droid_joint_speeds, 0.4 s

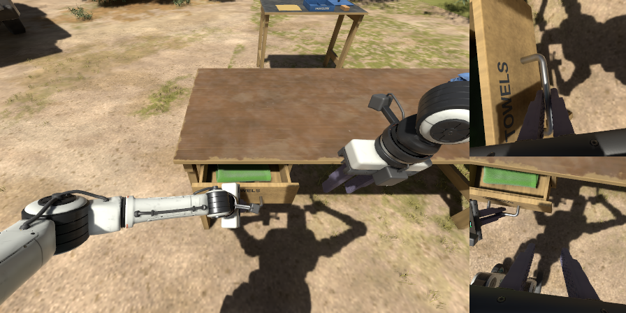R joints 78 67 -79 128 79 -83 59, 406 -248 963, 21 9 -97, 3 -100 -8, 46. L joints 52 15 -96 79 30 -47 -8, 493 -28 693, 41 -29 -86, -90 -1 -43, 12. Torso joints 399. Base. Head 0 49. Camera 147 1 1365, 66 0 -75, 0 -100 0

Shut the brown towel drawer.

[0.00, 0.00, 0.00, 0.00, 0.00, 0.00, 0.00, 0.64, 0.09, -0.15, 0.02, -0.41, 0.31, 0.19, -0.31, 0.94, 0.000, 0.000, 0.000, 0.000, 0.00, 0.00]
